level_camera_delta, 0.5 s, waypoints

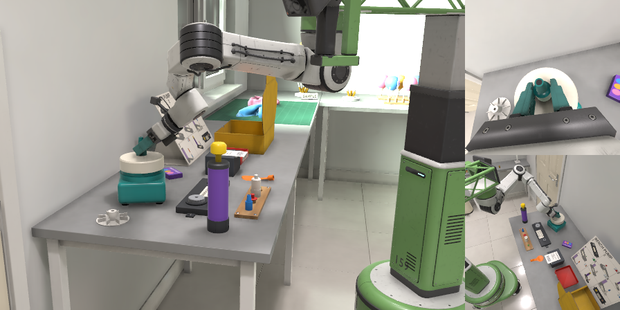R -280 372 1470, -74 64 21, 27 0 96, 32. Base. Camera 537, 0 26 97, 100 -1 0

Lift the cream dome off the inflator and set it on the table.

R487461540500492500468 B500500500
